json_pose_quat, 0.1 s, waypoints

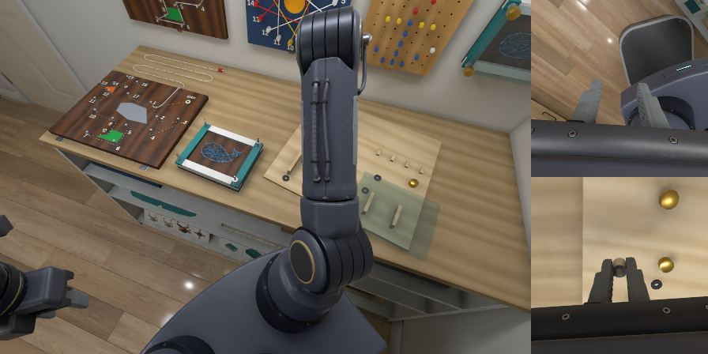R 435 -580 102, 0 0 -100, -81 -58 0, 14. L 254 199 221, 0 0 -100, -34 -94 0, 40. Base. Head -36 58. Camera 28 -41 690, 43 -31 -85, -59 -81 0
{"right": {"position": [0.435, -0.580, 0.102], "rotation": [0.001, -0.889, 0.458, 0.000], "gripper": 0.014}, "left": {"position": [0.254, 0.199, 0.221], "rotation": [0.001, -0.985, 0.172, 0.002], "gripper": 0.040}, "base": [0.000, 0.000, 0.000], "head": [-0.627, 1.015]}

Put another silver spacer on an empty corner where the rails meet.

{"right": {"position": [0.458, -0.551, 0.102], "rotation": [0.000, -0.889, 0.458, -0.001], "gripper": 0.009}, "left": {"rotation": [0.001, -0.985, 0.172, 0.001]}, "base": [0.000, 0.000, 0.001], "head": [-0.610, 1.005]}
